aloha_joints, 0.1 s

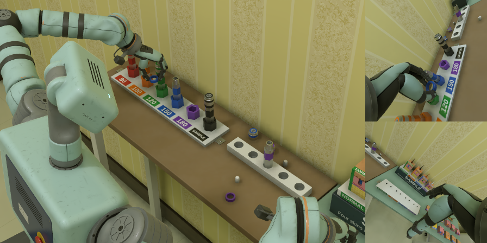R joints 129 134 -83 118 139 -106 47, 317 -471 329, 0 0 -100, 100 0 0, 81, tips 13 -10 103, 18 89 104, 3 90 105. L joints 75 105 -72 117 108 -48 22, 470 363 133, -1 0 -100, -92 39 1, 21, tips 13 -22 104, 20 -56 105, 5 -55 105. Torso joints 224. Base. Camera -212 -875 1237, 39 63 -67, 82 -57 -5
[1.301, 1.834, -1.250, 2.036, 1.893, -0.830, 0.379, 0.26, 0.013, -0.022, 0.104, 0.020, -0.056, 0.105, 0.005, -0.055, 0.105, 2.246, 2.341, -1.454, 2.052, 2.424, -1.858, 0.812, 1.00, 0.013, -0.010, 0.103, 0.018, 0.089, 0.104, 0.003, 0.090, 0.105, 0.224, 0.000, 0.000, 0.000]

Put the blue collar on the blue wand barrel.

[1.467, 1.710, -1.355, 1.940, 1.883, -0.894, 0.450, 0.07, 0.014, -0.029, 0.102, 0.020, -0.051, 0.104, 0.005, -0.052, 0.104, 2.247, 2.341, -1.447, 2.050, 2.430, -1.864, 0.815, 1.00, 0.013, -0.010, 0.103, 0.018, 0.089, 0.104, 0.003, 0.090, 0.105, 0.223, 0.000, 0.000, 0.000]
